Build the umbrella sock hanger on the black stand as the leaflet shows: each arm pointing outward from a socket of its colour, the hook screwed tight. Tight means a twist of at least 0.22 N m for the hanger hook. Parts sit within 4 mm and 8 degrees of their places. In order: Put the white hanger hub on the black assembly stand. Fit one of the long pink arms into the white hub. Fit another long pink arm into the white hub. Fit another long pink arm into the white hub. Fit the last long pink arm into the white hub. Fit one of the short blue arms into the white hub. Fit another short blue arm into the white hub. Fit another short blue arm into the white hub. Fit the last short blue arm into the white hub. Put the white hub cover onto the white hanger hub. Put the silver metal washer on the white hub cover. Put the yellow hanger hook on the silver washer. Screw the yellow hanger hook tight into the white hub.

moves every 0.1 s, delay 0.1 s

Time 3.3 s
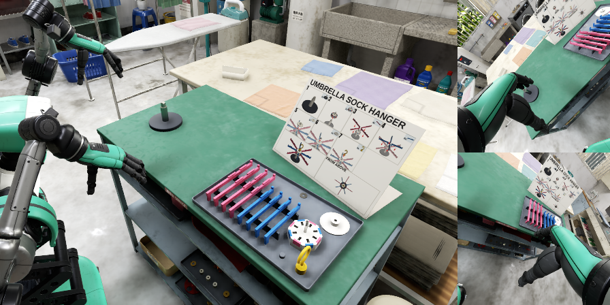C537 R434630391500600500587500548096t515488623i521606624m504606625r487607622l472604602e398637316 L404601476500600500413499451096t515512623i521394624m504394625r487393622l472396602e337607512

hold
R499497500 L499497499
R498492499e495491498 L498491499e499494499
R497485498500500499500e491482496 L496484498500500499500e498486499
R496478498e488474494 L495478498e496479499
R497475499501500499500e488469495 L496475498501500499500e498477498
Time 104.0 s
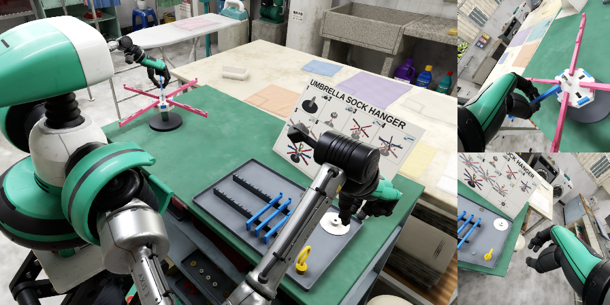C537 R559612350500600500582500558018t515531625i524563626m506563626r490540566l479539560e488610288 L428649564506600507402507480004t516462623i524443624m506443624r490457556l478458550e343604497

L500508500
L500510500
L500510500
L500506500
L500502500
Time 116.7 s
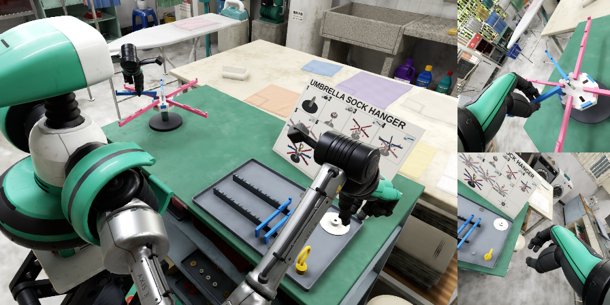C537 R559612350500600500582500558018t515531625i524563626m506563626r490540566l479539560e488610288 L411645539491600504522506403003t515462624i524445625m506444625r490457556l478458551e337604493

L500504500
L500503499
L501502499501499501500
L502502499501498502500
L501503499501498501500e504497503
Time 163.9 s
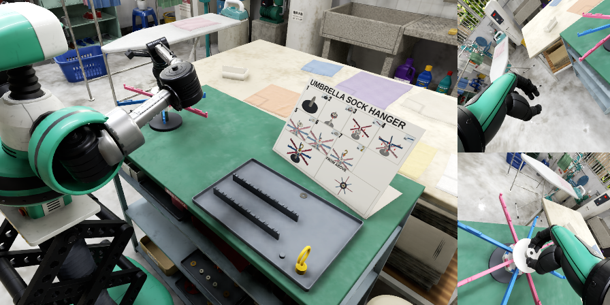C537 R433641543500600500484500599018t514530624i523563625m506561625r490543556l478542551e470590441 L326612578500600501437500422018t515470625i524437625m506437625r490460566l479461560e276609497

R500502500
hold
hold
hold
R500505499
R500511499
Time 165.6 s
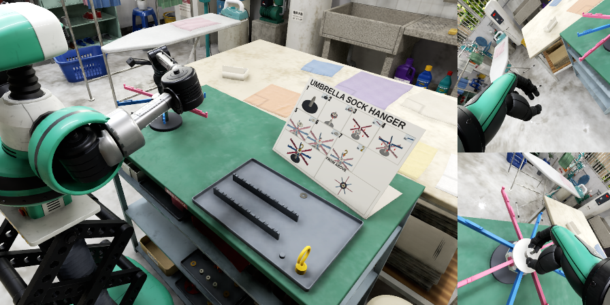C537 R433647543500600500484500599020t514528625i524564626m506562626r490543556l478542551e471593441 L326612578500600500437500422018t515470625i524437625m506437625r490460566l479461560e276609497

Rt500499500i500502500m500502500
R500500500t500499499i500502499m500503499
Rt500497500i500503500m500503500
Rt500492500i500509500m500510500r500498503l501498502
Rt501491500m500510500r500497504l500499503
Rt501494500r500498506l501498506
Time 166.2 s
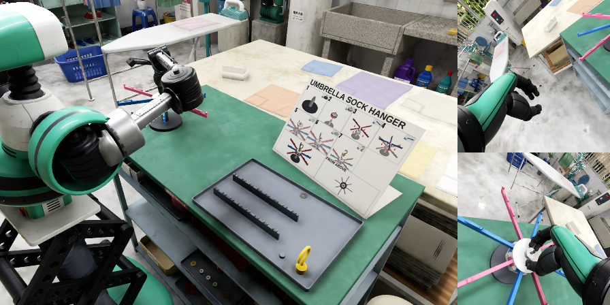C537 R433647543500600500484500599036t514521624i524573626m506571625r490541558l478541553e471593441 L326612578500600501437500422018t515470625i524437625m506437625r490460566l479461560e276609497

Rl500500504
Rl500499502
Rr500500502l500500502
Rr500500502
Rr500500502
R500494500m501501500r500500502l500500501
R500485499r500500502
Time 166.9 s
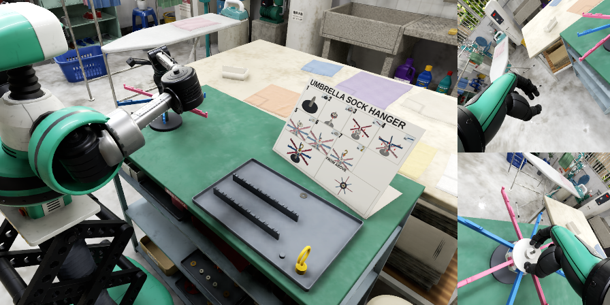C537 R433647543500600500484500599041t515519624i524575626m506574625r490540564l478540558e471593441 L326612578500600501437500422018t515470625i524437625m506437625r490460566l479461560e276609497

R505473495500503500500
R513465488500507500500l501500501e507479487
R524469478500513500500e514475475
R537482466500520500500l501499501
R545494459500525500500
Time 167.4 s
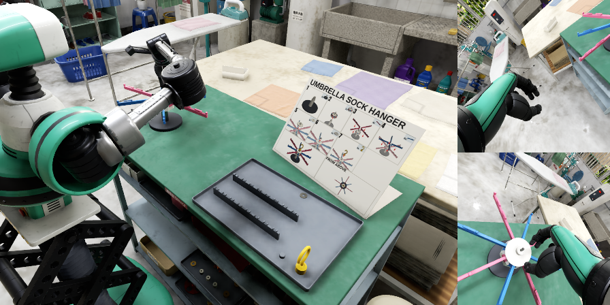C537 R440634537500600500497500600042t515519624i524575626m507575625r490540566l479540559e477583432 L326612578500600500437500422018t515470625i524437625m506437625r490460566l479461560e276609497

R549503455499527500500e523488459
R549505456499528500500e520490458
R549505456499528500500e517493460
R549505456499528500500e515497461
R549505455499527500500e512498462
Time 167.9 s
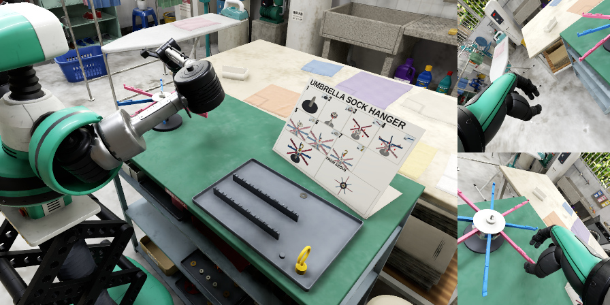C537 R467635513500600501548500588042t515519624i524575626m507575625r490540566l479539560e487579411 L326612578500600500437500422018t515470625i524437625m506437625r490460566l479461560e276609497

R550506455499527500500e510501465
R550505456499528500500e508502467
R549505456499528500500e507504467
R549505456499528499500e506506468
R549505456499528499500e504506471
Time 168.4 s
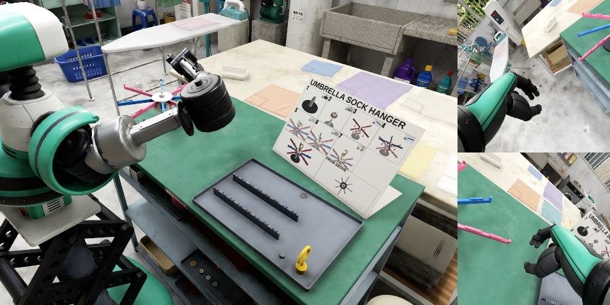C537 R489638493499600501580500560042t515519624i524575626m507575625r490540566l479539560e492581393 L326612578500600500437500422018t515470625i524437625m506437625r490460566l479461560e276609497

R550505456499528500500
R550505455499527500500
R550505455499528500500
R550506455498528500500e500506480
R550506456498528500500
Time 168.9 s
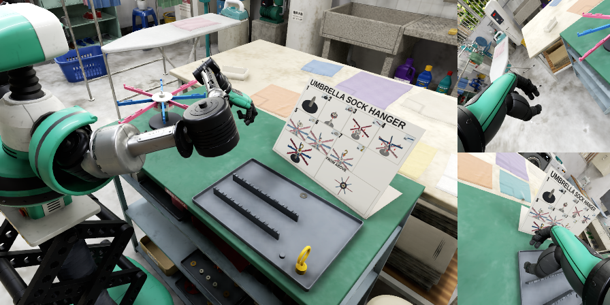C537 R517640469499600501599501511042t515519624i524575626m507575625r490540566l479539560e493586380 L326612578500600501437500422018t515470625i524437625m506437625r490460566l479461560e276609497

R550505456499528500500
R549505456499528500500
R549505455499528499500e500506491
R550505455499527499500e500503495
R549506456499527499500
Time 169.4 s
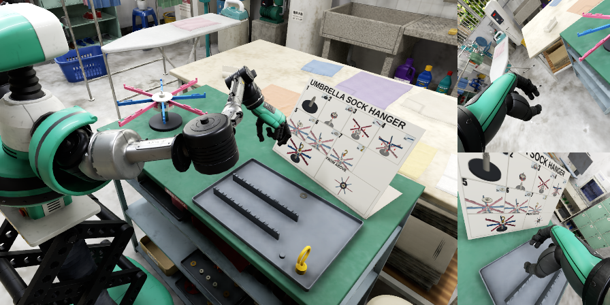C537 R540642449500600500595500467042t515519624i524575626m507575625r490540566l479539560e493589374 L326612578500600501437500422018t515470625i524437625m506437625r490460566l479461560e276609497

R547510458499526500500
R540517464500523500500
R531526474500517500500
R519531484499511499500
R510532492499505499500
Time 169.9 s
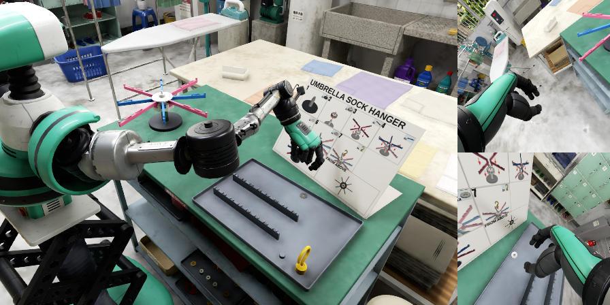C537 R560653431499600500575501433042t515519624i524575626m507575625r490540566l479539560e495594376 L326612578500600501437500422018t515470625i524437625m506437625r490460566l479461560e276609497

R503531497500502499500
R501529499
R500527500
R500524500
R499517500
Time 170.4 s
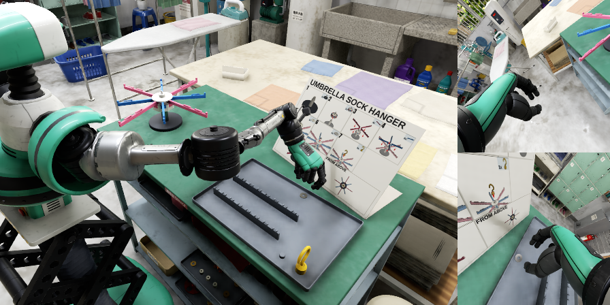C537 R561666430500600500573500432042t515519624i524575626m507575625r490540566l479539560e496598378 L326612578500600501437500422018t515470625i524437625m506437625r490460566l479461560e276609497

R500508500
hold
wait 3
Rt500499500i500502500m499499500
Rt500492501i499509501m499491497
Rt500482501i496520501m498475480
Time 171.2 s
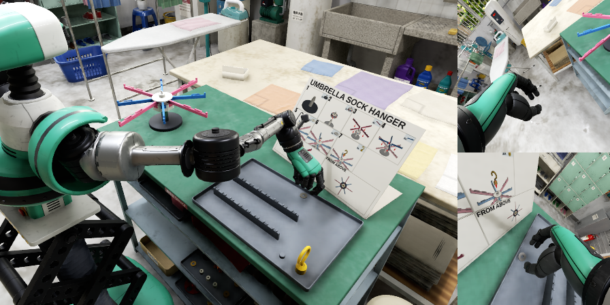C537 R561669430500600500573500432042t515518624i524576626m506575625r490540566l479539560e496599379 L326612578500600501437500422018t515470625i524437625m506437625r490460566l479461560e276609497

Rt500475500i493526499m500470459
Rt500477498i494520498m501479458
Rt500485497i495511497m501493474
Rm500500488
Rm500500495
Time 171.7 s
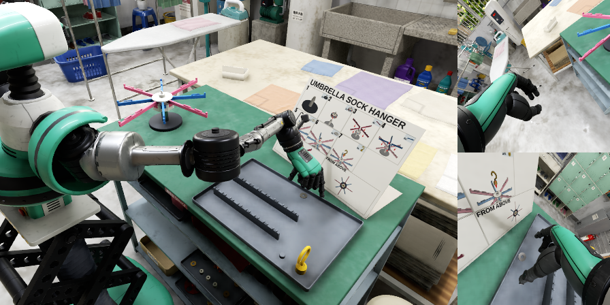C537 R561669430500600500573500432071t515489623i515605624m506544578r490540566l479539560e496599379 L326612578500600501437500422018t515470625i524437625m506437625r490460566l479461560e276609497

Rt500499500m500500496
R499502500t500511502i500495502
R499506500t500516502i500489502
R499509500t500515499i500489501
R500510500t500510494i500488497
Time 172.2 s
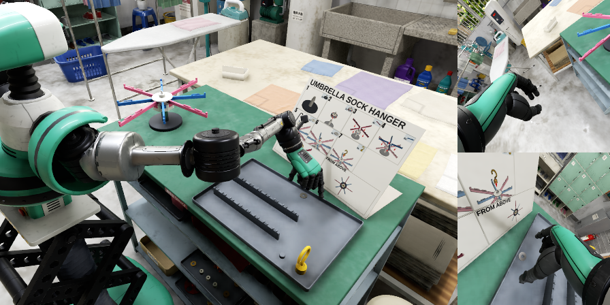C537 R561671430500600500573500432056t515500625i515597626m506544574r490540566l479539560e496600379 L326612578500600501437500422018t515470625i524437625m506437625r490460566l479461560e276609497

R500511500t500510488i500490492
R500512500t501511484i500488484
R500514500t501510487i501489485
R500515500i501490490
R499515500i500496497
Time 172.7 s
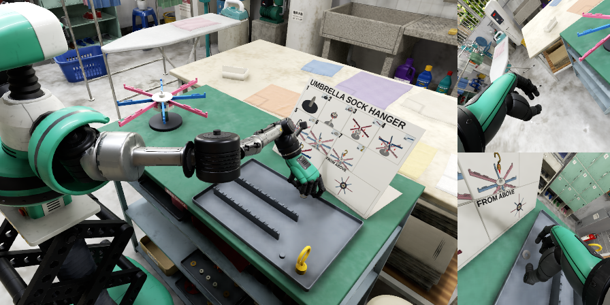C537 R561677430500600500573500432030t516516608i516578609m506544574r490540566l479539560e496602380 L326612578500600501437500422018t515470625i524437625m506437625r490460566l479461560e276609497

R500512500t501505500i501496500
R500510500t500502500i500499500
R500508500t500505499i501495498m500500498r500500498l500501498
R500506500t500502500i500498500m501500500r500500499l500501500e500507499
Rt500502499i500496499m500500499l500500499e500505499
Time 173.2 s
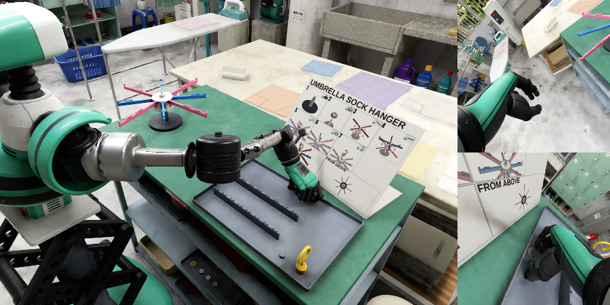C537 R561683430500600500574500432021t516522606i517571606m506544573r490540565l479540559e496604381 L326612578500600501437500422018t515470625i524437625m506437625r490460566l479461560e276609497

Rt501506499i501493499m500500497r500500497l500500498
Rt501509497i502490497
Rt500499501i499502502m500500502r500500501l500500501
Rt500498502i499501503
Rt501500502i500498503
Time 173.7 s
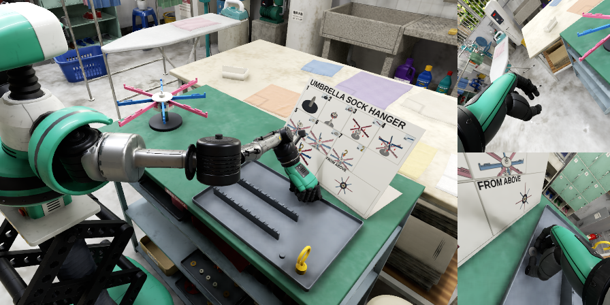C537 R561683430500600500574500432013t517527605i518565605m506544572r490540564l479539558e496605381 L326612578500600501437500422018t515470625i524437625m506437625r490460566l479461560e276609497

Ri500497502
Rt501504500i501496501
Rt500505500i500495500
hold
Rt500501500i499500500
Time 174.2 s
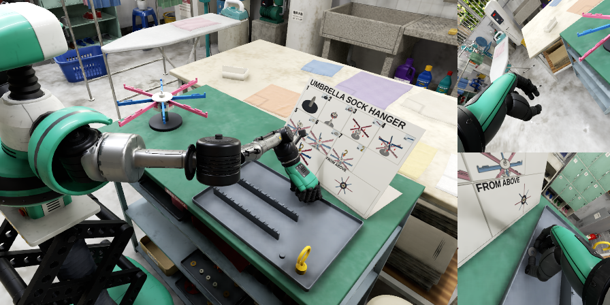C537 R561683430501600500573500432009t518529607i518563608m506544574r490540566l479539559e496605381 L326612578500600501437500422018t515470625i524437625m506437625r490460566l479461560e276609497

Rt500501499i500498499m500500499
Rt501502498i501496498m500500497r500500497l500500497
R499502500t500502499l501500497
Ri501495499m500500497r500500497
R499499500m500500497r500500497l501501498
R499497500m500500497l500500498
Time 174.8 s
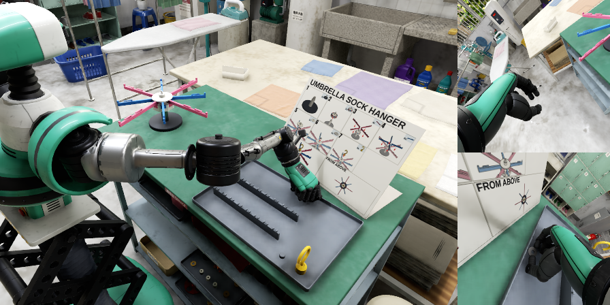C537 R561683430501600500573500432009t518530606i518563607m506544571r490540563l479539556e496605381 L326612578500600501437500422018t515470625i524437625m506437625r490460566l479461560e276609497

R499494500m500500497r500500497l500500498
R500490500t500503498m500500497r500501497l500500498
R500488500
R500488500m500500497l500501498
R500492500
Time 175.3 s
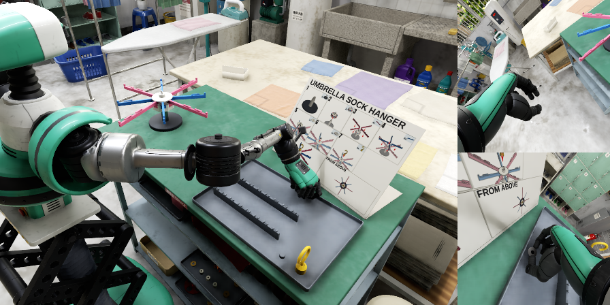C537 R561679430500600500573500432009t518530607i518563608m506544566r490541559l479540553e496603380 L326612578500600501437500422018t515470625i524437625m506437625r490460566l479461560e276609497

Rm500501498r500501499l500501499
hold
hold
R500489500
R500477500
R500463500
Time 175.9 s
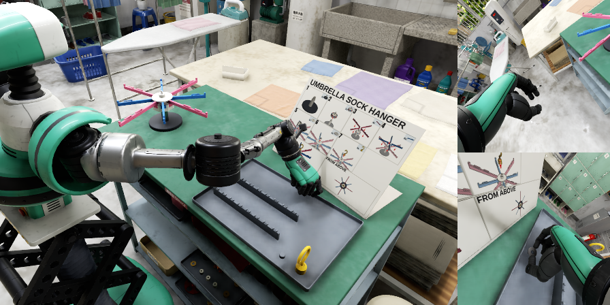C537 R561675430500600500573500432009t518530607i518563608m506545564r490542558l478541552e496602378 L326612578500600500437500422018t515470625i524437625m506437625r490460566l479461560e276609497

R500456500
R499451501e498484495
R495451504499498500500
R485454513499493500500
R473461523500487501500
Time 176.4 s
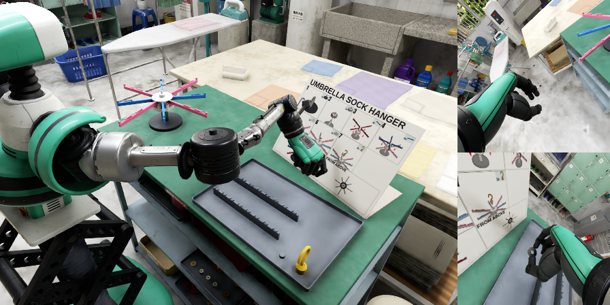C537 R560652431501600500575500434009t518530607i518563608m506545564r490542558l478541552e495596375 L326612578500600501437500422018t515470625i524437625m506437625r490460566l479461560e276609497

R462474534500482501500
R454486541500479500500e499493502
R450493546500477500500e500493507
R449494547500476500500e500491511
R448496546500476501500
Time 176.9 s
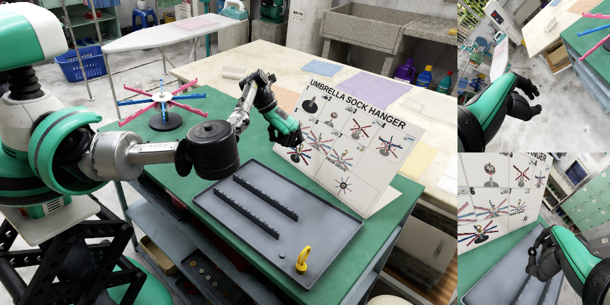C537 R538642450501600500593500462009t518530607i518563608m506545564r490542558l478541552e494592377 L326612578500600500437500422018t515470625i524437625m506437625r490460566l479461560e276609497

R449495546500476501500
R449495546500476501500
R449495546500476500500e499489525
R449495546500477500500e498488527
R449495546500476501500e497490530
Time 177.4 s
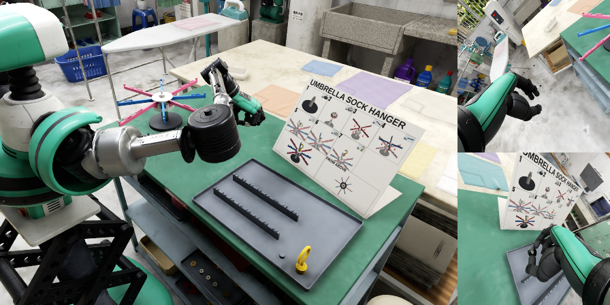C537 R512640473501600499600499504009t518530607i518563608m506545564r490542558l478541552e494587389 L326612578500600501437500422018t515470625i524437625m506437625r490460566l479461560e276609497

R449495546501476501500e496492530
R449495545501476501500e494492532
R450494546501477500500e492492535
R450494546500477500500e490494537
R449494546500476501500e488495537
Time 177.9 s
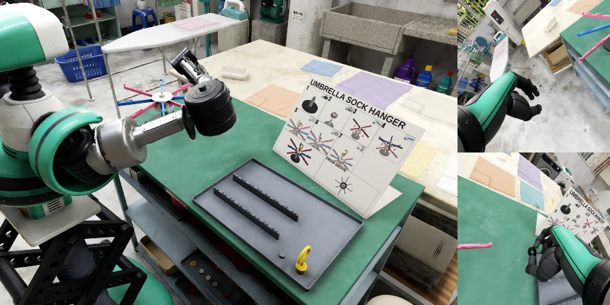C537 R486637496501600500590500544009t518530607i518563608m506545564r490542558l478541552e490583406 L326612578500600501437500422018t515470625i524437625m506437625r490460566l479461560e276609497

R449495546501476501500e487498536
R450494546501476501500e484498537
R450495546501476500500e482500537
R450494546501476500500e479503539
R449494547501476501500e476503538
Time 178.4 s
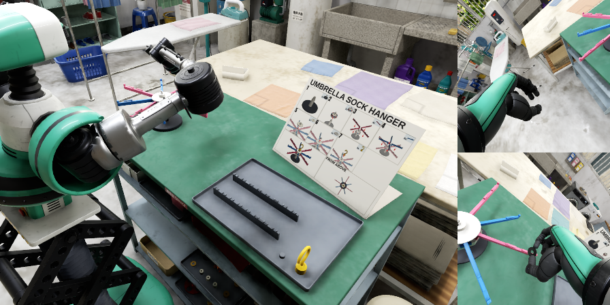C537 R460635519501600499564500577009t518530607i518563608m506545564r490542558l478541552e481582426 L326612578500600501437500422018t515470625i524437625m506437625r490460566l479461560e276609497

R450496546501477501500e474504536
R453499544502478500500
R461508536502482500500
R471519527501486500500
R485524516501492501500
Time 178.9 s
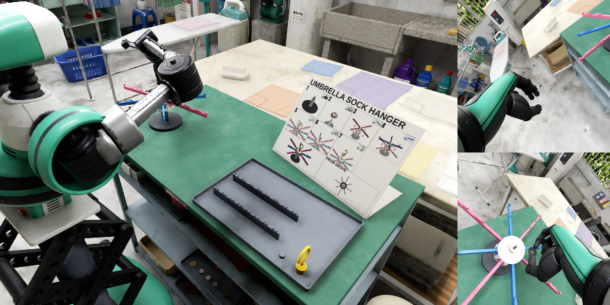C537 R436636540500600499532501595009t518530607i518563608m506545564r490542558l478541552e468587442 L326612578500600500437500422018t515470625i524437625m506437625r490460566l479461560e276609497

R495522507
R501514501
hold
hold
hold
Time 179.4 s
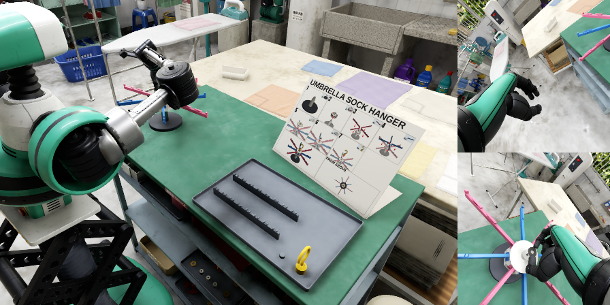C537 R433643543500600500527500596009t518530607i518563608m506545564r490542558l478541552e468591443 L326612578500600501437500422018t515470625i524437625m506437625r490460566l479461560e276609497

hold
hold
hold
R501500500
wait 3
R501503500
R501506500
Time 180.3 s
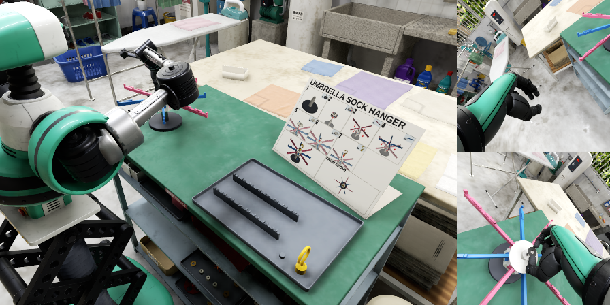C537 R434643543500600500527500596009t518530607i518563608m506545564r490542558l478541552e468591443 L326612578500600501437500422018t515470625i524437625m506437625r490460566l479461560e276609497

R501507500
R501505500
R500503500
R500502499e499497501
R500503499
